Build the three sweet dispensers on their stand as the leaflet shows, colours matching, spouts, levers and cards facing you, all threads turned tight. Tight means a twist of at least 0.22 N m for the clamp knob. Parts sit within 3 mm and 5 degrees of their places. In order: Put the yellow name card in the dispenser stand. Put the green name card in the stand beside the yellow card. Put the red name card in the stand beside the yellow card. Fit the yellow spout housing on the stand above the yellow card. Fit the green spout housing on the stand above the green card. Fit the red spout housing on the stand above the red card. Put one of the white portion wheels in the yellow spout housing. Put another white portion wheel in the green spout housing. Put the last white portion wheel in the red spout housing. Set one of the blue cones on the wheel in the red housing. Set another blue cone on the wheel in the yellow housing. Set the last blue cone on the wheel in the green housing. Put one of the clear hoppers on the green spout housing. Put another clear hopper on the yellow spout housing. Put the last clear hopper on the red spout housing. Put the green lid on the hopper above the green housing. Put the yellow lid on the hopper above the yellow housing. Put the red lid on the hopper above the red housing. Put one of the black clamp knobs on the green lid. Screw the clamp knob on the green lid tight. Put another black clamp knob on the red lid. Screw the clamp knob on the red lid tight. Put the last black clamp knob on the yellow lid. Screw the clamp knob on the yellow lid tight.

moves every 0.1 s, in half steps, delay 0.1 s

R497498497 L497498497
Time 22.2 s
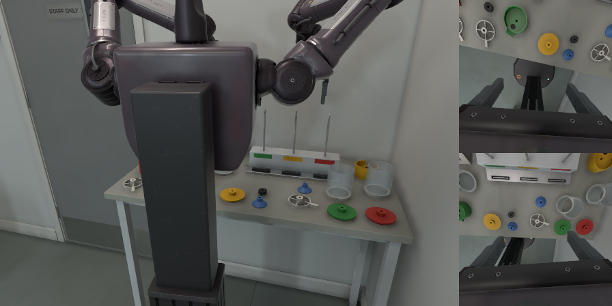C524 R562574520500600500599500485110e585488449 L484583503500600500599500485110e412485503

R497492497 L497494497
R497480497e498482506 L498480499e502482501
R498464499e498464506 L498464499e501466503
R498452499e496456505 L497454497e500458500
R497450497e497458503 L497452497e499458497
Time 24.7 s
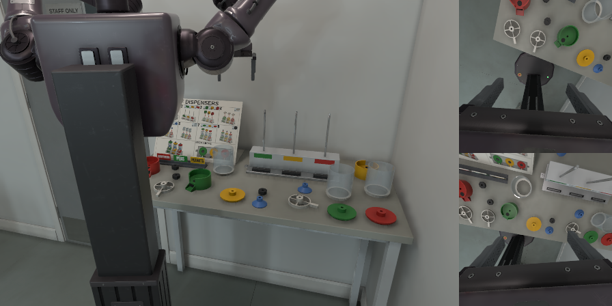C524 R500558545500600500600500501110e538472477 L426567516500600500600500501110e360469503

B506536519
B504526514
B502514508
hold
hold
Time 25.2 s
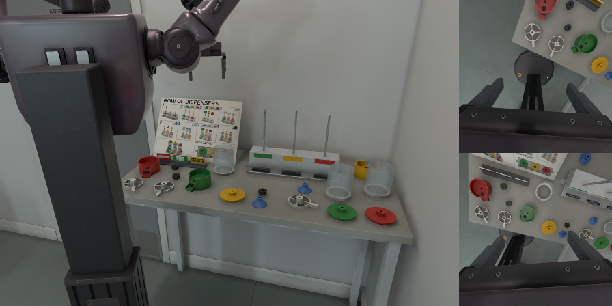C524 R478557551501600500600499507110e518472486 L405567517501600500600499507110e337469501

hold
hold
hold
hold
hold
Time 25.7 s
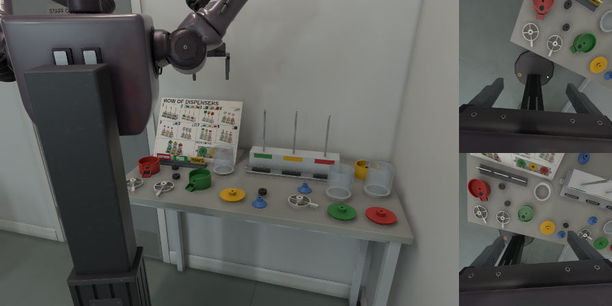C524 R481558551500600500600500507110e518472486 L408567517500600500600500507110e338469501

hold
hold
hold
hold
R502496501502502501500
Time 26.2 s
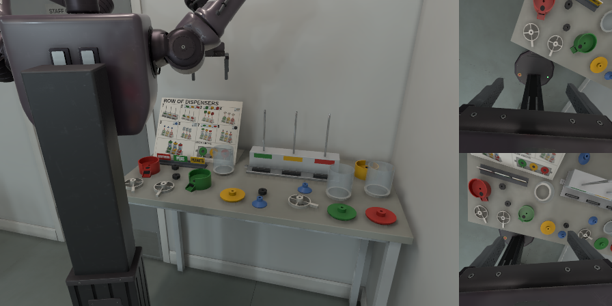C524 R480558551500600500600500507110e518472486 L407567517500600500600500507110e338469501

R509494503504506501500
R521494505506512502500
R538494506507518504500
R550494508508522507500e523512476
R558494511510524508500e524514472
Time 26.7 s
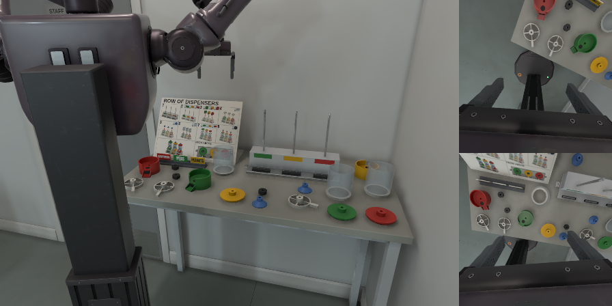C524 R487557553497600505600503496110e522474483 L407567517500600500600500507110e338469501

R563496508510528508500e529524470
R568504506509532510500e537536466
R570512505510534514500e539544465
R569522502509536516500e541552465
R566534499508536515500e539560471
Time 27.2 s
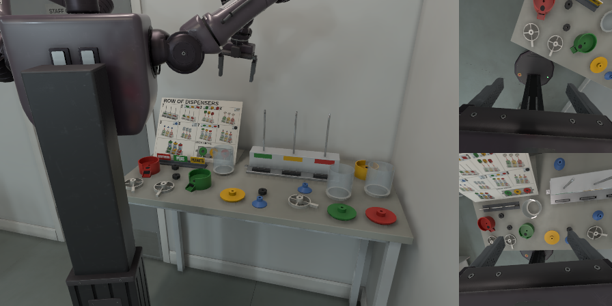C524 R506559556489598516593516468110e532483472 L407567517500600500600500507110e337469501

R558546498505534516500
R543560498502532520500
R525572500499530521500e530584493
R506580502498526518500e524590504
R485586506494520517500e520596517
